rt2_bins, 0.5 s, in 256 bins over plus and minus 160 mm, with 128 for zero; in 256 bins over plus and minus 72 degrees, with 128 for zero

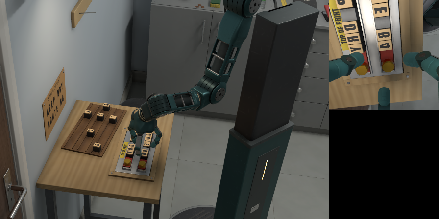R 127 355 99, 3 -4 -100, -99 -14 -3, 62, tips 0 -40 152, 34 19 152, -34 19 152. Base. Camera -946 1174 1239, 62 -53 -58, -61 -79 7

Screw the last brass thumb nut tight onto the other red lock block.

0 175 99 180 114 117 137 135 128 128 128 128 128 128 128 128 128 128 128 128
